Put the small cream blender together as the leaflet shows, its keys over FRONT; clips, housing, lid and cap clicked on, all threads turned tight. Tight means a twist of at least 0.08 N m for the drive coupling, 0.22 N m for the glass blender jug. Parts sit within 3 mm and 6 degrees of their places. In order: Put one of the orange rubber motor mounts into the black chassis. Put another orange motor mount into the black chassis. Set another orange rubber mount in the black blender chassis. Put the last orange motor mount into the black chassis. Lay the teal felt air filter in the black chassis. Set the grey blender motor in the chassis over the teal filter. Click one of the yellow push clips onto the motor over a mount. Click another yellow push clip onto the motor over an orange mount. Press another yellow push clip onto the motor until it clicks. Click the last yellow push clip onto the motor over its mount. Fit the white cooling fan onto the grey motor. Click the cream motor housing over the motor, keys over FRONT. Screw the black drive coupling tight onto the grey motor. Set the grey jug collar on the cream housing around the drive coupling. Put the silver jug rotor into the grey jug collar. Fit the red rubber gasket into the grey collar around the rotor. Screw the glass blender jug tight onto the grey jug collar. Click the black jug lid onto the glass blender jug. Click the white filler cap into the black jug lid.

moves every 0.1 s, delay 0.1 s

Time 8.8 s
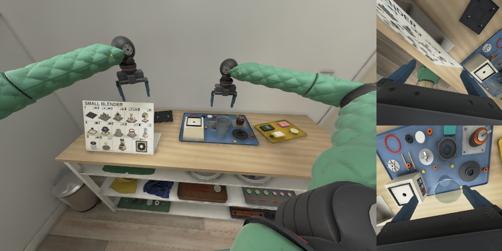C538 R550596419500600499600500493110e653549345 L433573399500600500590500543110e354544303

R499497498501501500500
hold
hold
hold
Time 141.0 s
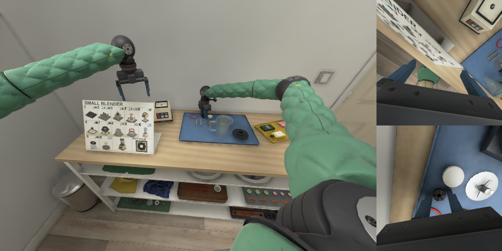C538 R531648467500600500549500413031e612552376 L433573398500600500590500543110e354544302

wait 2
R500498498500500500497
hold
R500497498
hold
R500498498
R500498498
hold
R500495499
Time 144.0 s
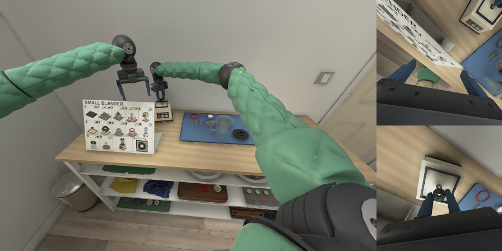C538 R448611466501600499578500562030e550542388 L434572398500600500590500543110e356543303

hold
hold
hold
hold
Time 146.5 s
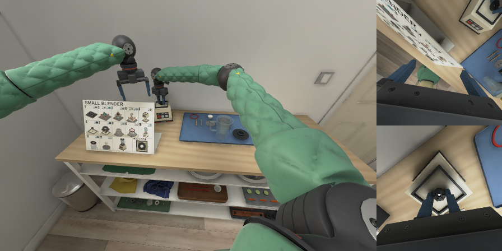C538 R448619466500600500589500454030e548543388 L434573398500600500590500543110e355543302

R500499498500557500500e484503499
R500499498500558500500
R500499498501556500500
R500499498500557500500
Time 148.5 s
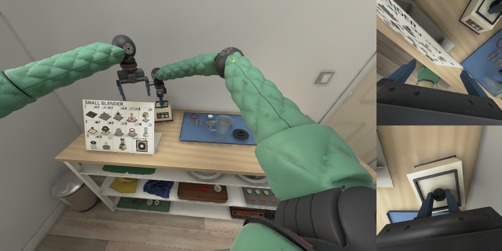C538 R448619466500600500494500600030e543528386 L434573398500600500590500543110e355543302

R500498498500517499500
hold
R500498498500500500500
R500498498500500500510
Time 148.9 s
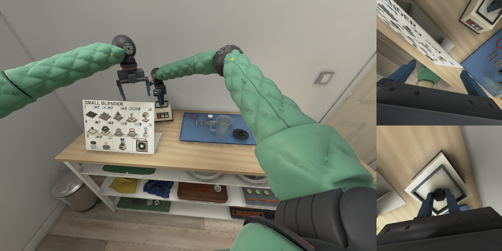C538 R448619466500600500530500595030e542526385 L434573398500600500590500543110e355543302

hold
hold
hold
hold
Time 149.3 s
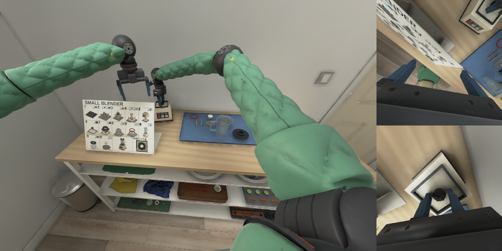C538 R448619466500600500530500595040e542526385 L434572398500600500590500543110e355543302

R500498499500484500500
R500498499500461500500e487518503
R500498499500448500500
R500497498500444500500
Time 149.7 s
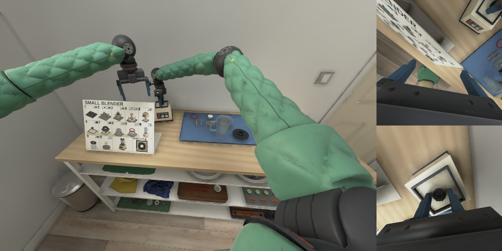C538 R448619466500600500505500600040e542527386 L434573398500600500590500543110e355543302

R500498498500445500500
R500499498500444500500
R500498498500443500500
R500498499501443500500
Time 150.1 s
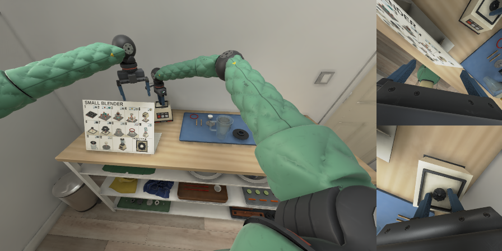C538 R448619466500600500430500572040e544531386 L434573398500600500590500543110e355543302

R500498498501443500500e488518503
R499498498500445500500
R499497498500445500500
R500499498500444500500
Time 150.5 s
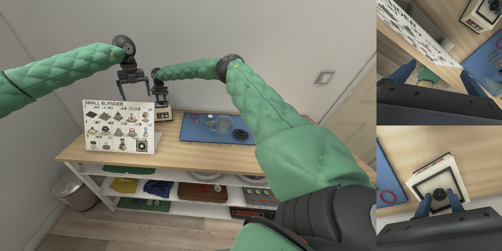C538 R448618466500600500400500498040e546535387 L434573398500600500590500543110e355543302

R500499498500445500500e486517502
R500498498500444500500
R499497499500444500500
R500498499500445500500
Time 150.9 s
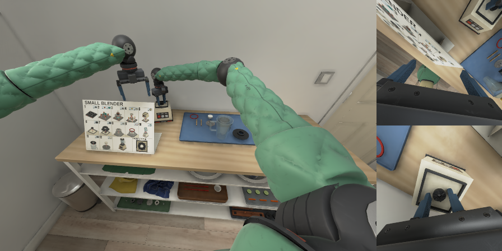C538 R448618466500600500434500425040e547538388 L434573398500600500590500543110e355543302

R500498498500444500500e486514501
R500499498500444500500
R499498498500444500500
R500498498500444500500
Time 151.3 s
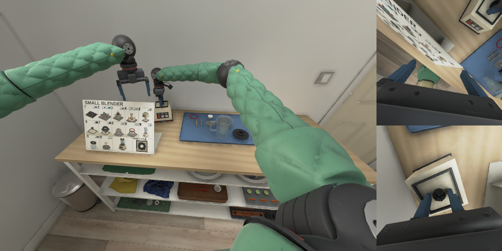C538 R448618466500600500510500400040e548540388 L434573398500600500590500543110e355543302

R500498499500445500500
R500498499500445500500e486513500
R500499498500461500500
R499497498500481500500
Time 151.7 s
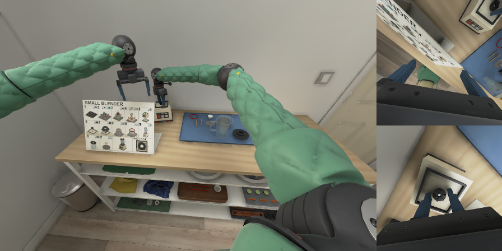C538 R448619466500600500579500439040e548543388 L434573398500600500590500543110e355543302

R499498498
hold
R500498498500501500487
hold
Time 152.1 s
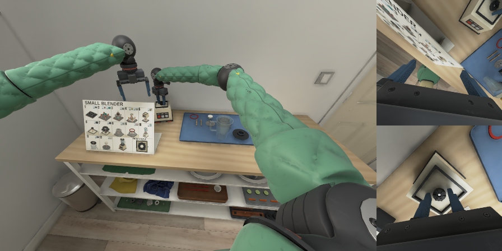C538 R448619466500600500588500453040e548543388 L434573398500600500590500543110e355543302

hold
hold
hold
R500498498501516500500
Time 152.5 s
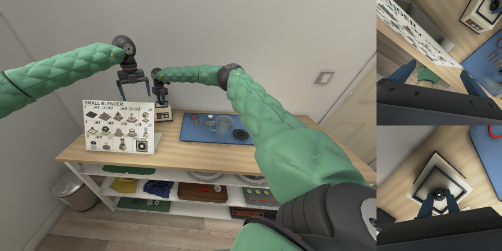C538 R448619466500600500588500452029e549543388 L434573398500600500590500543110e355543302

R500498498501538500500
R500498498500552500500
R500498498500555500500e482502499
R500498498500556500500
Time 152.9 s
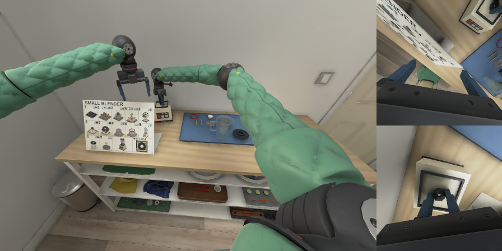C538 R448619466500600500549500413029e549542388 L434573398500600500590500543110e355543302

R500498498500556500500
R500498499500556500500
R500498498500556500500
R500498498500556500500e482504500
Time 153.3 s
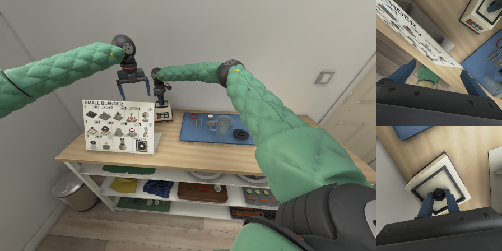C538 R448618466500600500469500405029e548539388 L434572398500600500590500543110e355543302

R500498498500556500500
R500498498500556500500
R500498498500555500500e482502499
R500498498500555500500
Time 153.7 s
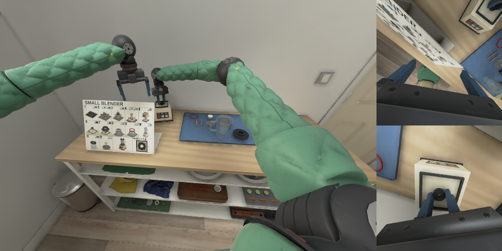C538 R448619466500600500409500458029e547537388 L434573398500600500590500543110e355543302

R500498498500557499500
R500498498500557499500
R500498498500557500500
R500498498500557500500
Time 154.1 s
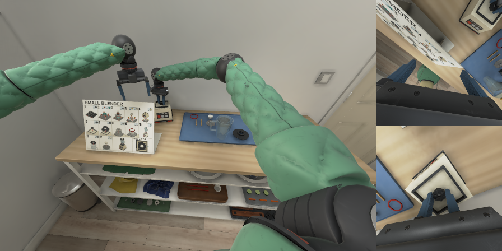C538 R448619466500600500407500537029e545533387 L434572398500600500590500543110e355543302

R500498499500557500500e479502499
R500498499500556500500
R500498498500556500500
R500498498500556499500
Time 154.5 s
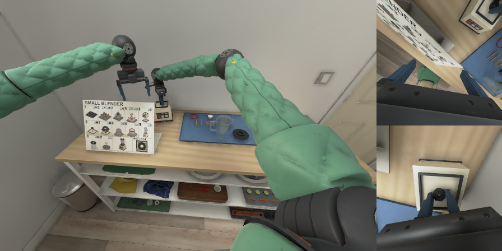C538 R448619466499600500464500593029e544530386 L434573398500600500590500543110e355543303

R500498498500556499500
R500498498500540500500
R500498499500519500500
hold
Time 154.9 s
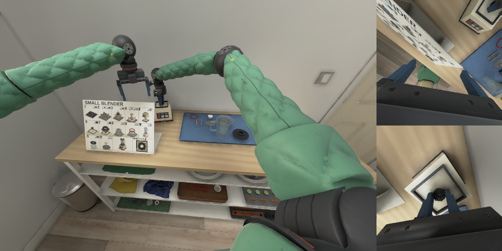C538 R448619466500600500529500596029e542527385 L434573398500600500590500543110e355543302

hold
R500498498500499500511
hold
hold
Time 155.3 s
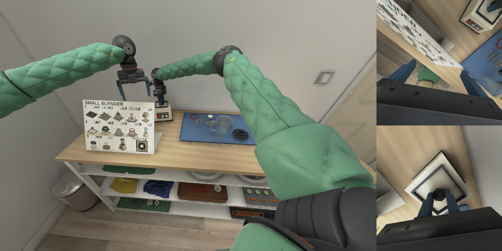C538 R448619466500600500530500595037e542527385 L434573398500600500590500543110e355543302

hold
R500498498500493500500
R500498498500473500500
R500498499501454500500
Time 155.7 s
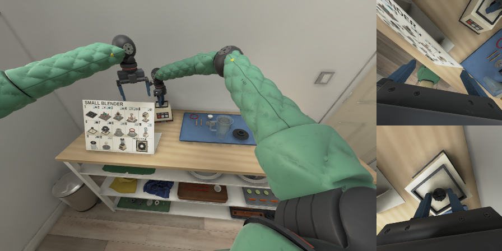C538 R448619466500600500522500598040e542527385 L434573398500600500590500543110e355543302

R500498499501445500500e489519503
R499499498500445500500
R499498498500444500500
R500498498500444500500
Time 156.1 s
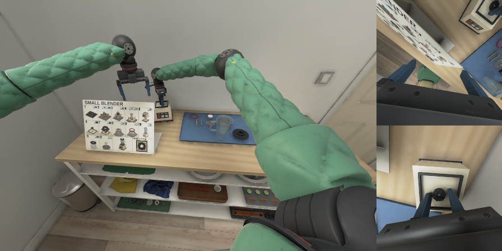C538 R448619466500600500446500584040e544530386 L434572398500600500590500543110e355543302

R500498499501445500500
R500499498501445500500
R500498498500444500500e487518502
R500497498500444500500
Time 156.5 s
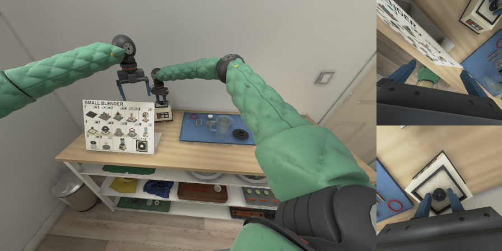C538 R448619466500600500402500518040e546534387 L434572398500600500590500543110e355543302

R499498498500444500500
R499499498500443500500
R500499499501444500500
R500498499501443500500e487514501
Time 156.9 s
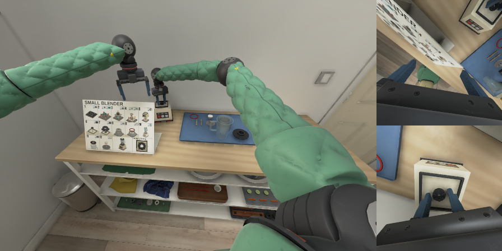C538 R448619466500600500420500440040e547537388 L434572398500600500590500543110e355543302

R500497498500444500500
R499497498500444500500
R500498498500444500500
R501499499500443500500
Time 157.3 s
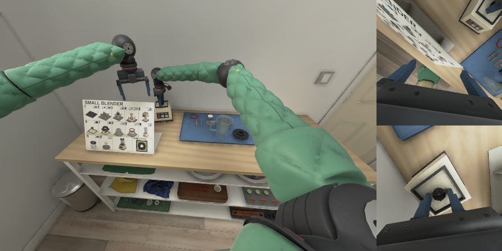C538 R448618466500600500489500401040e548539388 L434572398500600500590500543110e355543302

R500498499500443500500e486513500
R500498498500445500500
R499497498501443500500
R500498498500451500500
